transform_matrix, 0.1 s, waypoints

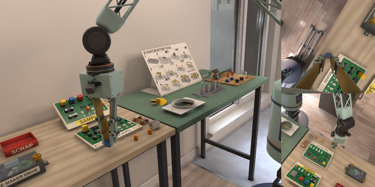R 778 -398 60, 2 1 -100, 39 -92 0, 20. Base. Camera 1129 230 446, -60 -74 -31, -75 65 -8
matrix: 0.921 0.389 0.020 0.778 0.389 -0.921 0.008 -0.398 0.021 0.001 -1.000 0.060; gripper: 0.020
base: 0.000 0.000 0.000

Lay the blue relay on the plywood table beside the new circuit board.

matrix: 0.921 0.388 0.016 0.779 0.388 -0.922 0.004 -0.398 0.017 0.002 -1.000 0.032; gripper: 0.000
